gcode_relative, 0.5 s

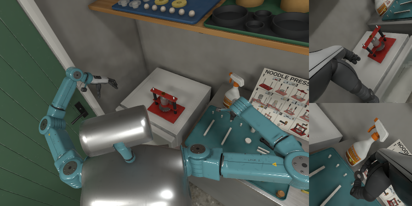R 337 -485 182, 1 0 -100, 88 -47 1, 12, tips 18 28 106, 18 65 108, 6 44 65. L 552 198 271, 0 0 -100, -50 86 0, 96, tips 15 12 123, 21 -106 124, 4 -106 125. Base. Camera -199 -162 986, 65 8 -76, -5 -99 -15

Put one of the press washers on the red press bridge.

T1 G91 G1 X83.0 Y85.3 Z-4.5 A-0.1 B0.3 C7.2 S0.0
